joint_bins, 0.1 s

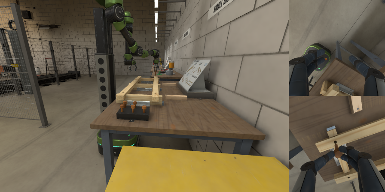R joints -56 38 60 14 -65 157, 432 335 172, -2 -7 -100, -23 -97 8, 10, tips 0 -13 144, 12 13 146, -12 15 146. L joints 102 -1 112 38 -95 117, 69 614 147, 0 0 -100, 87 50 0, 60, tips 0 39 146, 12 -38 146, -12 -38 147. Torso joints 719. Base. Camera 440 -1326 306, -9 95 -29, 99 10 1

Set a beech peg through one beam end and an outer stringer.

128 128 127 128 128 128 0 128 128 128 128 128 128 128 128 128 128 128 128 128 128 128 122 128 128 128 128 128 128 128 128 128 128 128 128 128
